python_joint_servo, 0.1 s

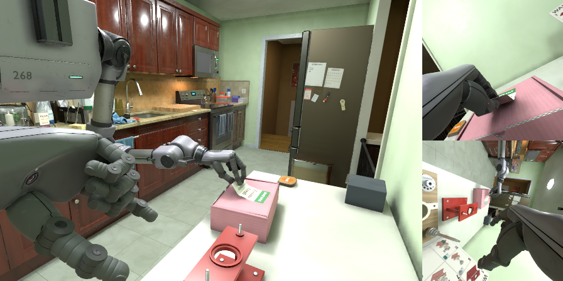R joints 9 38 127 82 -69 -98, 508 -221 265, 80 29 -53, -34 94 0, 52, tips 15 1 125, 25 91 126, 5 43 74, -11 40 66, -27 38 59. L joints -19 -2 117 -13 -21 17, 469 278 109, 64 0 -77, -76 -14 -64, 0, tips 14 -36 124, 20 -46 124, 5 -51 124, -12 -42 57, -28 -39 52. Torso joints 611. Base. Camera 651 -371 404, -38 89 -24, 92 40 2
right.servo_j([0.158, 0.666, 2.215, 1.437, -1.207, -1.716])
right.gripper.move(0.052)
right.move_thumb(0.015, 0.001, 0.125)
right.move_index(0.025, 0.091, 0.126)
right.move_middle(0.005, 0.043, 0.074)
right.move_ring(-0.011, 0.040, 0.066)
right.move_little(-0.027, 0.038, 0.059)
left.servo_j([-0.335, -0.027, 2.033, -0.225, -0.364, 0.292])
left.gripper.move(0.000)
left.move_thumb(0.014, -0.036, 0.124)
left.move_index(0.020, -0.046, 0.124)
left.move_middle(0.005, -0.051, 0.124)
left.move_ring(-0.012, -0.042, 0.057)
left.move_little(-0.028, -0.039, 0.052)
torso.move(0.611)
base.move(0.000, 0.000, 0.000)

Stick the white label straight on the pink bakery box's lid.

right.move_thumb(0.015, 0.000, 0.124)
right.move_index(0.025, 0.092, 0.126)
right.move_middle(0.005, 0.044, 0.075)
left.servo_j([-0.332, -0.054, 2.038, -0.217, -0.368, 0.257])
left.move_thumb(0.016, -0.044, 0.122)
left.move_index(0.020, -0.047, 0.124)
left.move_middle(0.005, -0.046, 0.122)
left.move_little(-0.027, -0.039, 0.053)
